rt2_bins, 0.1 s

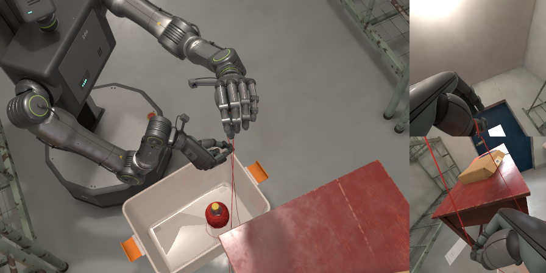R 704 -131 835, 54 65 -53, 67 -72 -20, 0, tips 18 50 148, 20 61 149, 8 53 75, -12 51 67, -26 49 61. L 793 -299 1332, 42 -90 -10, -7 8 -99, 13, tips 18 -41 148, 25 -71 149, 5 -72 149, -15 -72 145, -33 -75 130. Camera 1009 -769 2321, -24 39 -89, 93 35 -9

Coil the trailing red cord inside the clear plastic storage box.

0 118 138 115 131 132 137 255 128 128 128 128 128 128 128 128 128 128 128 128 128 128 128 128 128 128 128 128 128 226 128 128 128 128 128 128 128 128 128 128 128 128 128 128 128
